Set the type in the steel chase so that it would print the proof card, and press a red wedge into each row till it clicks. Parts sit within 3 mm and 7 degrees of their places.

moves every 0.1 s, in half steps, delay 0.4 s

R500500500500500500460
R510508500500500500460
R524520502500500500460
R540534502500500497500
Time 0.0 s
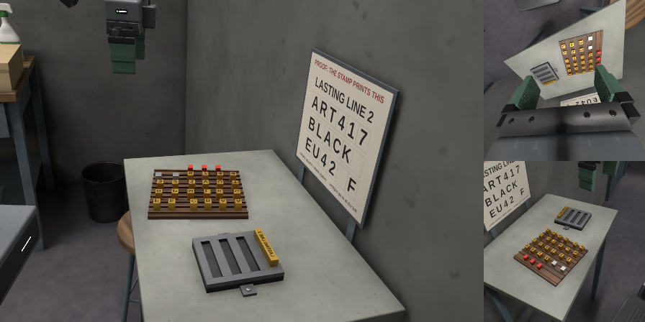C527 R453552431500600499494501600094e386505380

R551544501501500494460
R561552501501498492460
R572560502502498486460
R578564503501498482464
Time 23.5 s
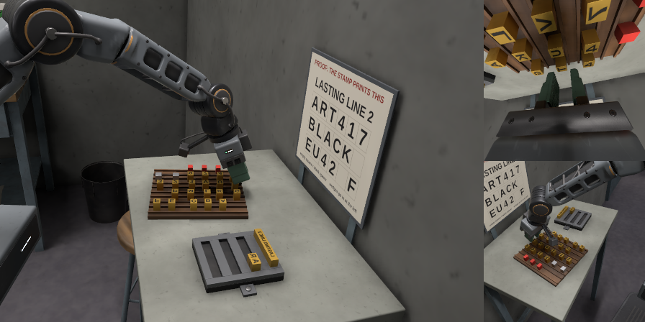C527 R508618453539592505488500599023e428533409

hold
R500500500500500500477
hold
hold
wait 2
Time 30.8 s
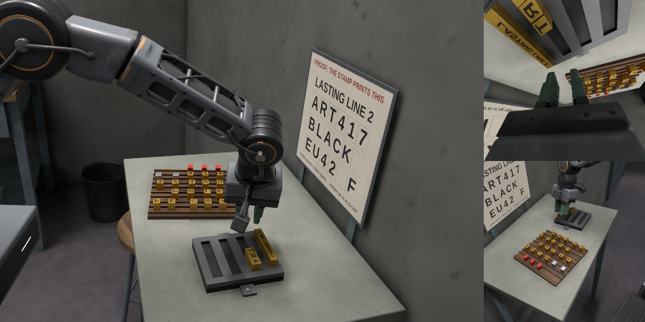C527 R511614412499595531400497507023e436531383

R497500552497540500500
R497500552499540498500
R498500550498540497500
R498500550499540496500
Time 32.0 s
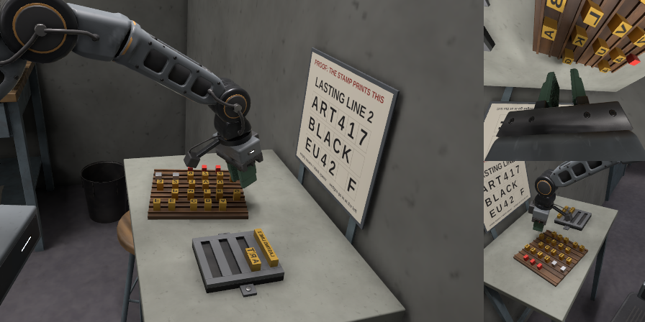C527 R510613444525596514442503581023e429530400

R494504548507538492500
R494506545507536492500
R496512534504524495500
R497514520
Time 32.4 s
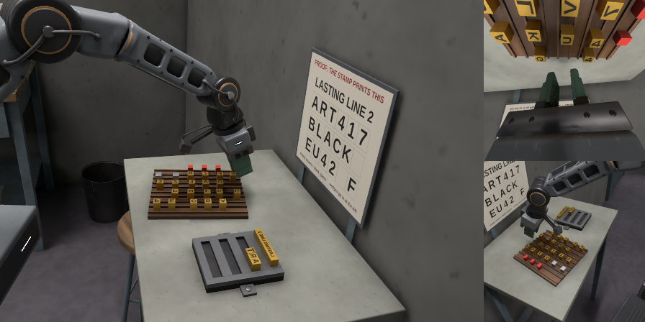C527 R509613454533594509468502595023e428531406

R499510508
hold
hold
hold
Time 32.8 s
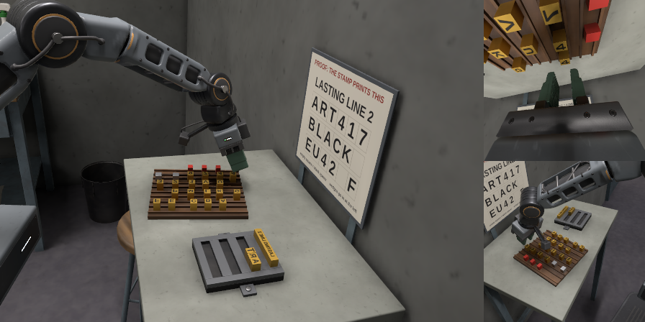C527 R507615463539592504488500599023e427535412

hold
R500512500
R501524502
R501528502
R500520500
hold
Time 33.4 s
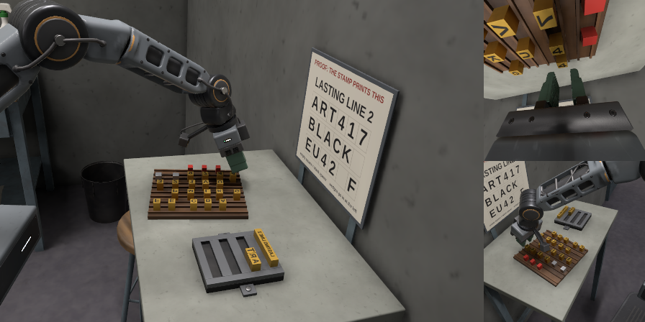C527 R507616463539592504488500599023e427536413

hold
hold
R502500499500500500477
hold
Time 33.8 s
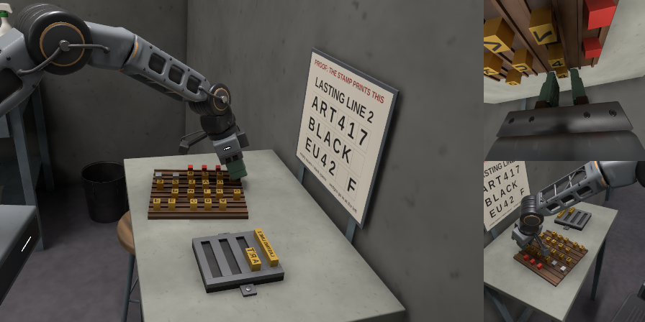C527 R507621463539592504488500599023e428538414

R500500500
hold
hold
hold
hold
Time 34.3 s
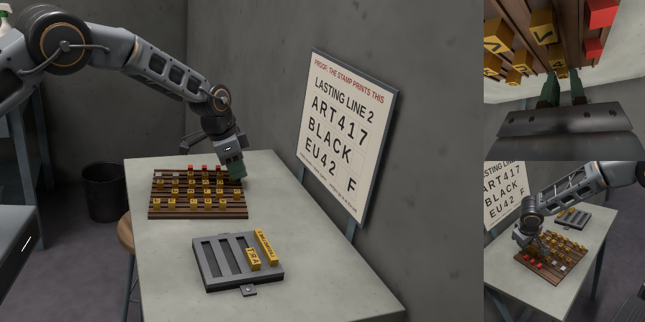C527 R508621463539592504488500599016e428538414

hold
R500482500
R499464498500496500500
R501454492498484504500
R503460480495470506500
R506470468495462509500
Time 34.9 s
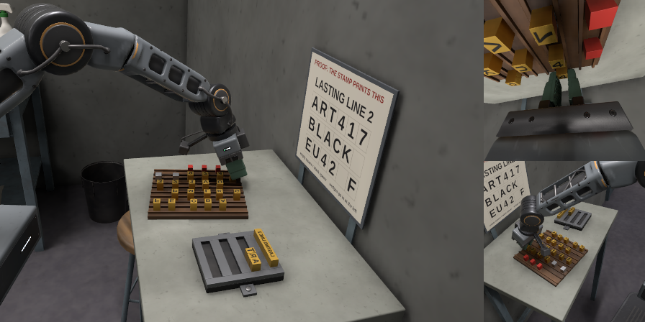C527 R508621463539592504488500599015e428538414

R504484459495460509500
R505492454495460506500
R503496452495462506500
R503498452495462506500
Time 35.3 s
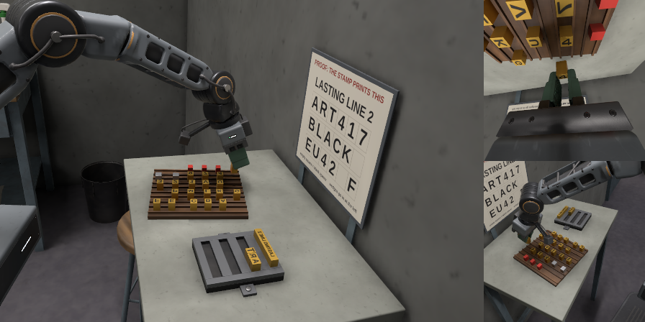C527 R508613462536593507477502597015e427534411

R503502452496460505500
R504500449499460506500
R503500448499460506500
R502500450498460504500
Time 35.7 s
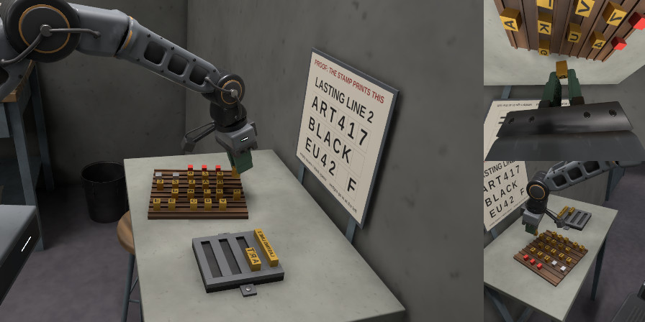C527 R509611451527596513447503585015e428531405

R502500450500460503500
R501500449502460503500
R501500449502460503500
R501498449503460500500
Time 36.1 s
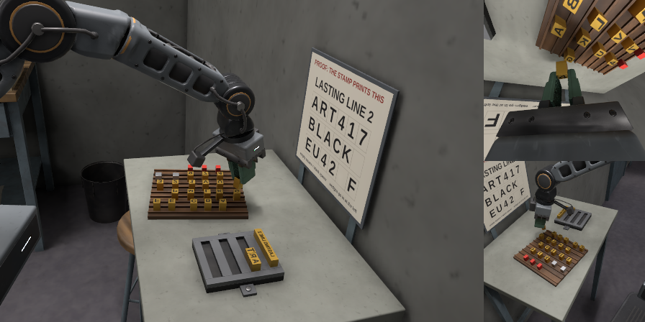C527 R509611440518597519425501566015e430529399

R501498449503460500500
R501498446504460502500
R501500446506460501500
R500498447507460500500
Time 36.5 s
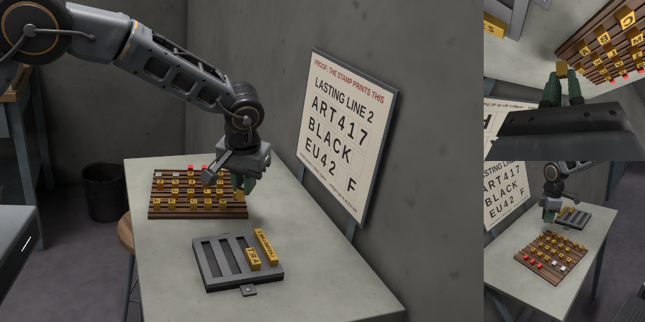C527 R509611431510597524411499545015e431528393

R500498447507460500500
R501500446509460498500
R500502444509462498500
R500504444510462497500
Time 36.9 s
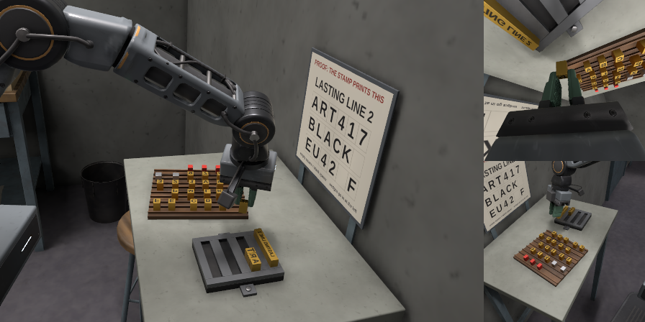C527 R510611418501595530401497513015e433529387

R501506449509464495500
R501512462506476498500
R501516479
R501512492
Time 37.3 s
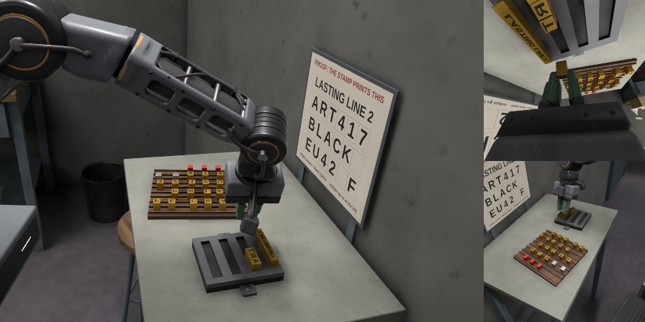C527 R510611408493594535401497488015e436530381

hold
hold
hold
hold
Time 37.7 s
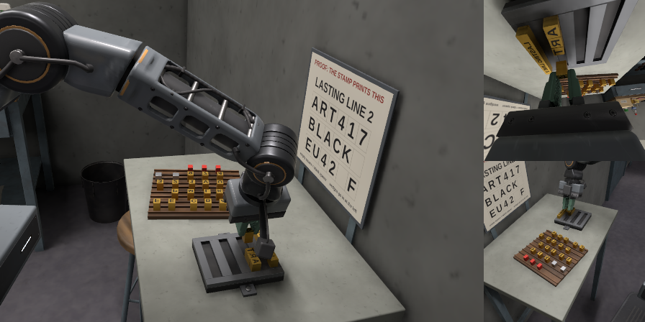C527 R510613400488592538404500471015e438533377

R500514500
R502528499
R502530499
R503524498
R500518497
R502514496
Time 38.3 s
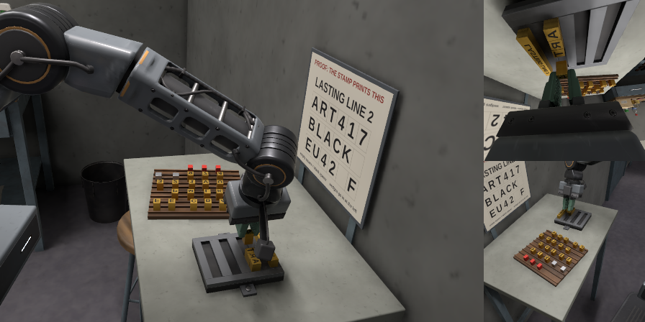C527 R510614400488592537404500471015e439533377

R500508497
hold
hold
R500502500500500500510
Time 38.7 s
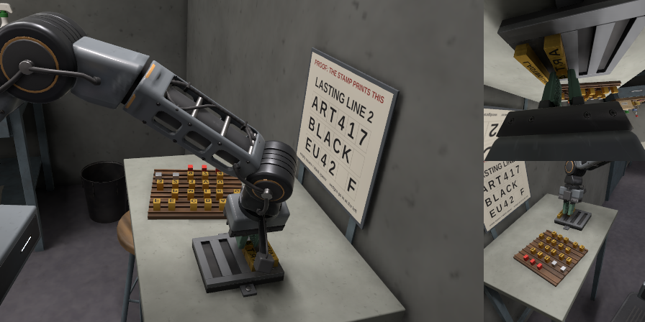C527 R510620399488592537404500471015e441535377

R500502500500500500508
hold
hold
hold
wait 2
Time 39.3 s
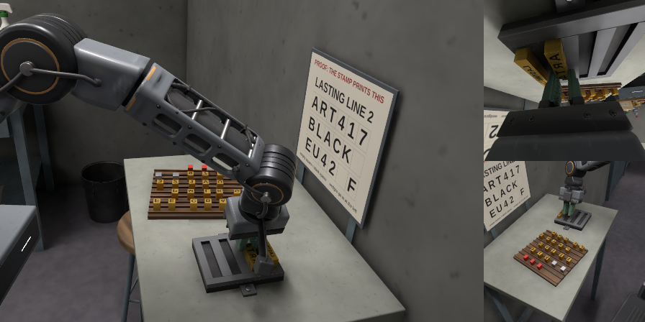C527 R510621399489592538404500471015e441536377

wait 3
R497480502
R496464508498502501500
R490464520496516501500
R487478533491530502500
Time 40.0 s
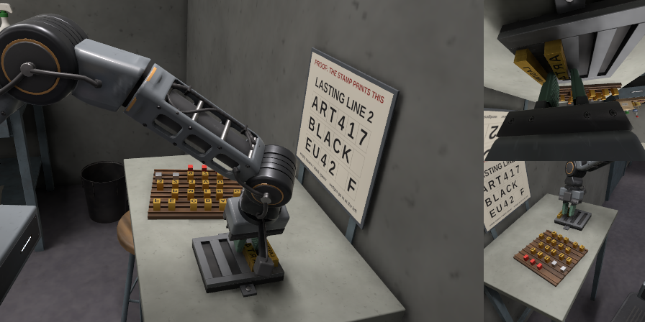C527 R510621399489592538404500471023e441536377

R483488541490538503500
R483494543490538503500
R482498542491538502500
R482498542493540500500
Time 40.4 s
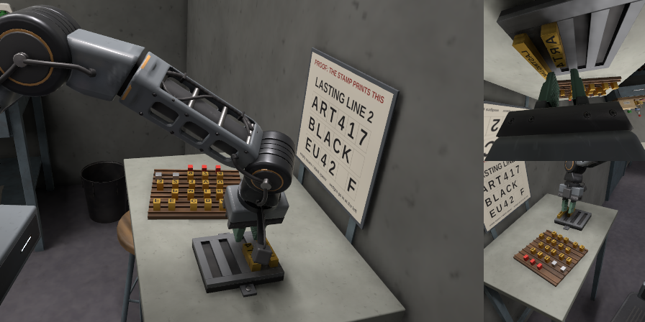C527 R509616401490592537403499475023e438532378

R483500541493540500500
R483500541494540502500
R482500539496540501500
R480500540496540498500
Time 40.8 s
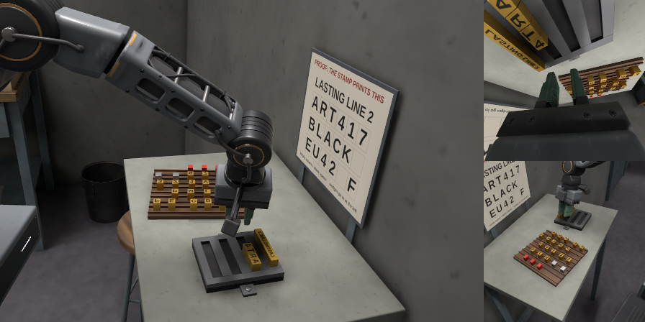C527 R506614410498595531400497503023e432527383

R482500539496538498500
R482500539497540500500
R482500539499540498500
R481500537499540496500
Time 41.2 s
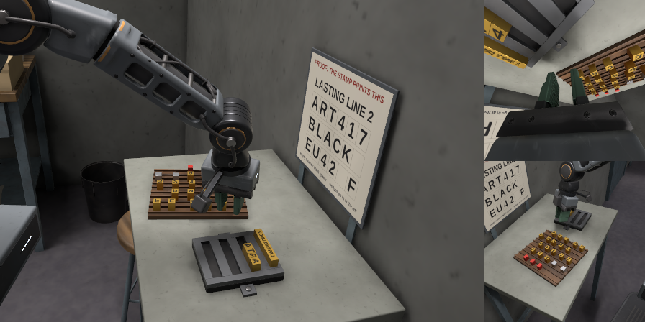C527 R502614419506596526405497532023e428523387

R481500537499540496500
R481498537502540496500
R481498537502540496500
R480498536502540496500
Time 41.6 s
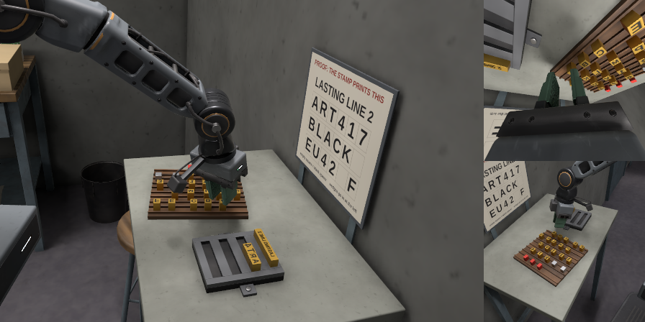C527 R499614426514597521417500555023e423521391

R478500537504540495500
R478500537505540494500
R478498537504540492500
R478500534504540492500
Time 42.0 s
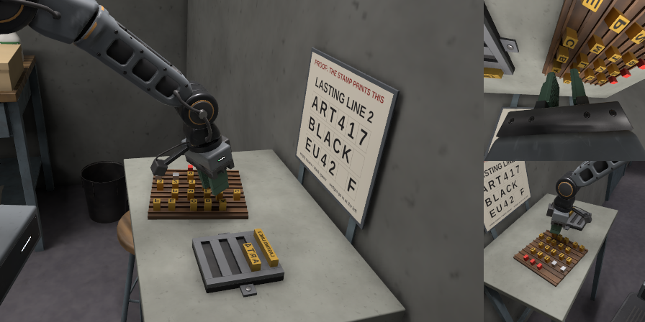C527 R495614434523596516436502577023e419519395

R478502534507538492500
R478506534508536491500
R484512525506524495500
R489514516
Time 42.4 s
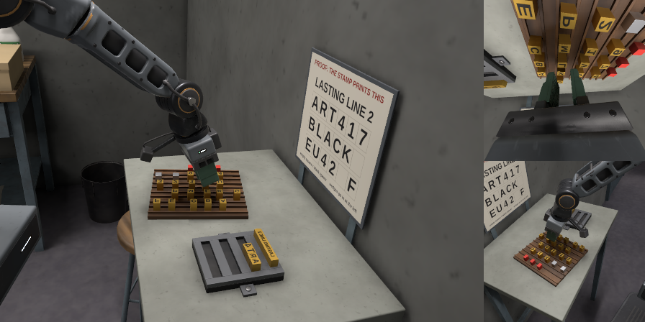C527 R490614443532594509464503593023e415518399

R495510506
hold
hold
hold
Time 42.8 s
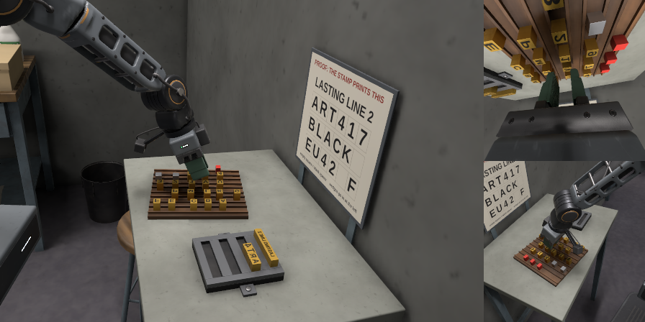C527 R486614449539592505486500599023e413519403

hold
R500512500
R497524500
R497526500
R498518501
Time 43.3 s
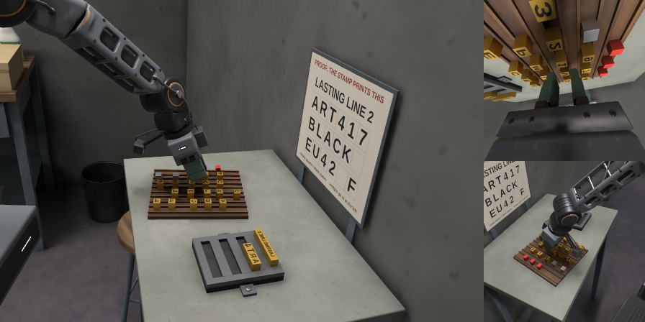C527 R485616451539592505488500599023e413519404

R500510500
hold
hold
hold
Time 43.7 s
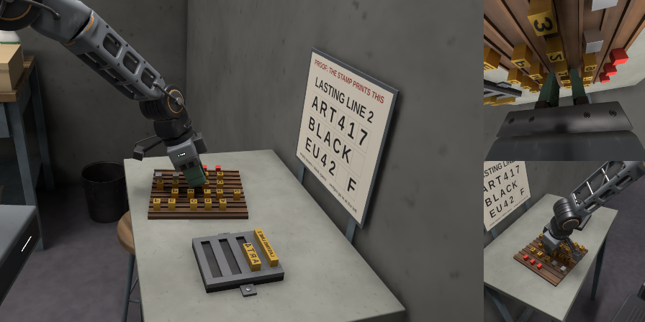C527 R484620451539592505488500599023e414521405

R500500500500500500477
hold
hold
hold
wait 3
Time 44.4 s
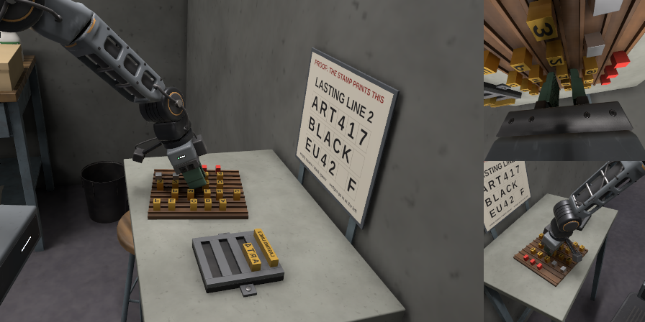C527 R484621451539592505488500599023e415521406

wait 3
R500480500
R500462500500498500500
R504456495497484502500
R509462488493470508500
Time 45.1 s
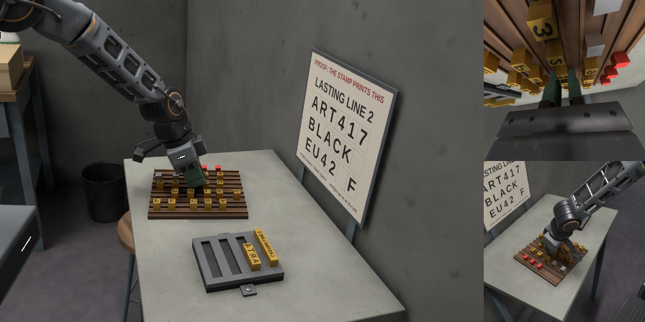C527 R484621451539592505488500599015e415521406

R516474478493464508500
R521482471493462508500
R522492466495460506500
R522496466496460508500
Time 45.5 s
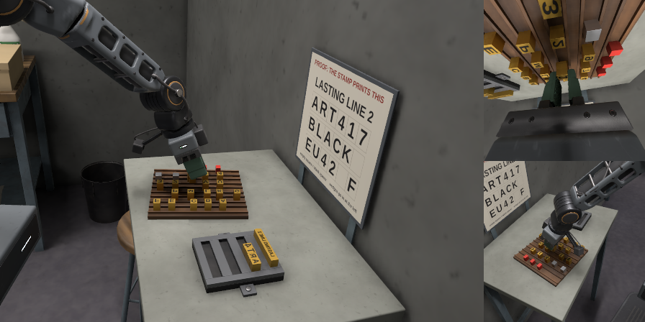C527 R484615450538592506483500599015e413519403

R522498463496460508500
R522500463496460505500
R520500464498460504500
R520500464498460504500
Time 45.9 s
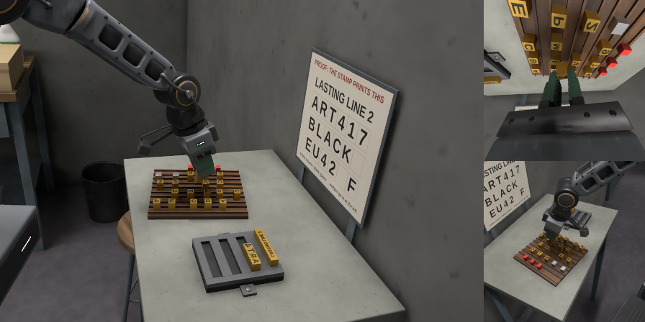C527 R489611444529595512454503589015e414518399

R520500464500460503500
R519500463500460503500
R519500463501460502500
R521500461502458503500
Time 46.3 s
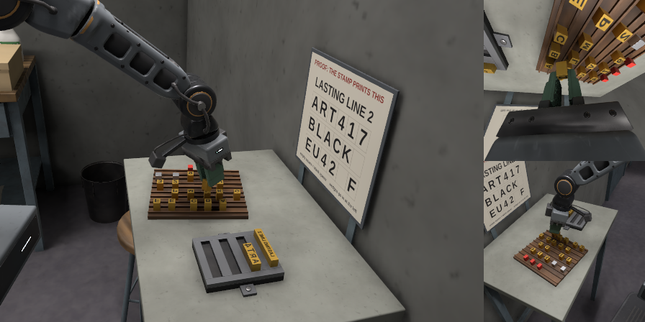C527 R493611436520596518430501572015e418519395

R520500460504458502500
R518498461503460500500
R518498461504460499500
R518498461506460501500
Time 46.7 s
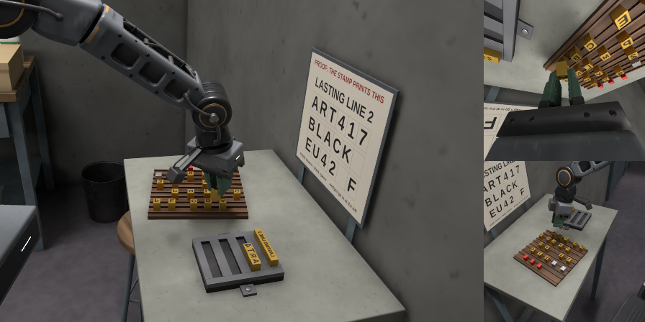C527 R497611428512597523412499548015e422520392

R518500458507460500500
R518500458507462500500
R518500458509462498500
R518500458509460498500
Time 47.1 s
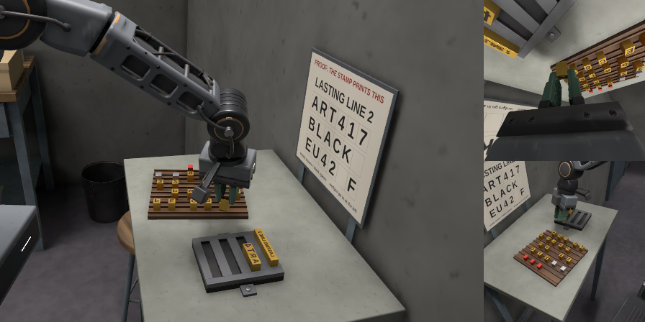C527 R501611420503596529402497520015e427523388

R518504458509460498500
R517506459509464495500
R512512470506478498500
R508514484
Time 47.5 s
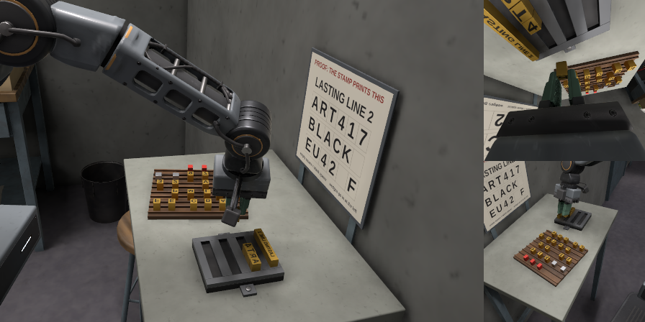C527 R505611412496594533400497495015e432526383

R505512494
hold
hold
hold
